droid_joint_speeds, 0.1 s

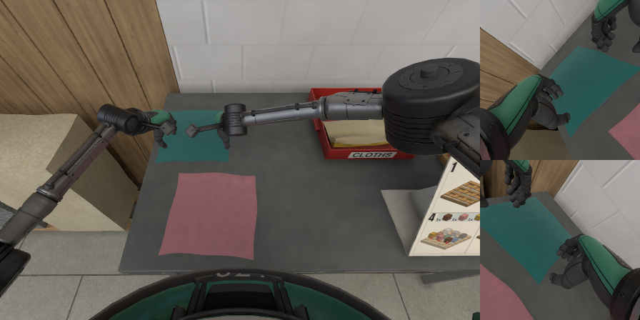R joints 79 9 -116 72 40 -44 81, 549 50 74, 6 -1 -100, 96 26 5, 42, tips 15 18 124, 21 76 125, 4 76 125, -12 76 122, -27 78 109. L joints 22 34 -28 89 33 -54 10, 548 229 80, 5 0 -100, -97 24 -5, 42, tips 15 -19 124, 21 -75 125, 4 -75 125, -13 -76 121, -28 -78 109. Torso joints 392. Base. Head 0 54. Camera 79 0 621, 58 0 -82, 0 -100 0

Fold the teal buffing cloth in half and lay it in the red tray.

[-0.11, -0.18, 0.03, -0.18, -0.01, -0.03, 0.00, 0.56, 0.000, 0.000, 0.000, 0.000, 0.000, 0.000, 0.000, 0.000, 0.000, 0.000, 0.000, 0.000, 0.000, 0.000, 0.000, -0.07, 0.10, 0.04, -0.04, 0.14, 0.10, -0.11, 0.56, 0.000, 0.000, 0.000, 0.000, 0.000, 0.000, 0.000, 0.000, 0.000, 0.000, 0.000, 0.000, 0.000, 0.000, 0.000, 0.000, 0.000, 0.000, 0.00, 0.00, 0.00]
